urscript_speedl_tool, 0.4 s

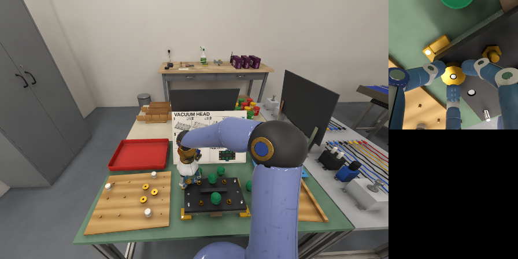R -28 601 421, 0 100 1, 50 0 -87, 23, tips 0 -19 146, 17 10 147, -17 10 146. Base. Head -3 36. Camera 664, 0 58 81, 100 0 0

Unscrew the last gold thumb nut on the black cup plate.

speedl(in_tool([0.000, -0.001, 0.000, 0.00, 0.01, -0.04]), a=5)
rq_move(240)
set_thumb([0.000, -0.020, 0.008])
set_index([0.028, 0.018, 0.017])
set_middle([-0.028, 0.014, 0.017])
set_base([0.000, 0.000, 0.000])
set_head([0.00, 0.00])
